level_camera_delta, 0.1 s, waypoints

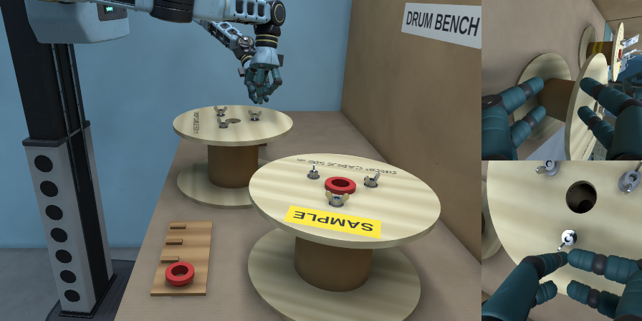R 55 257 1019, -9 95 -29, -36 24 90, 0, tips 1 1 132, 19 13 105, -19 12 106, -19 -12 106. L 68 294 1234, 24 54 -81, 5 -84 -55, 38, tips 19 27 131, 19 -27 131, -19 -27 131, -19 27 131. Base. Camera 1299, 0 40 92, 100 0 0

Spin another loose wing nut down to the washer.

R494521514500501500500t500500500i500501501m500500500r500500501 L500500501499500500501t500501500i500499500m500499499r500501500 B500500500
